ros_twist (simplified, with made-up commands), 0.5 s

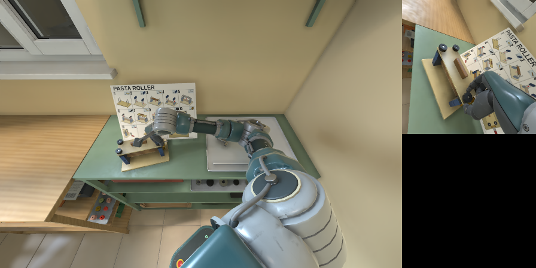R 522 -125 119, 0 -1 -100, 98 17 0, 16, tips 9 26 123, 17 69 125, 7 44 64, -10 42 57, -22 41 52. Base. Head -39 50. Camera 113 -52 620, 50 -40 -77, -63 -78 0

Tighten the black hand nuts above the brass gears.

twist: {linear: {x: 0.000, y: -0.001, z: 0.015}, angular: {x: 0.00, y: 0.00, z: 0.17}}
gripper: {position: 0.020}
thumb: {thumb_x: 0.005, thumb_y: 0.005, thumb_z: 0.003}
index: {index_x: -0.002, index_y: -0.004, index_z: 0.000}
middle: {middle_x: 0.000, middle_y: -0.001, middle_z: 0.011}
ring: {ring_x: 0.000, ring_y: -0.001, ring_z: 0.009}
little: {little_x: 0.001, little_y: -0.001, little_z: 0.008}
cmd_vel: {linear: {x: 0.000, y: 0.000}, angular: {z: 0.000}}
head: {pan: 0.00, tilt: 0.00}
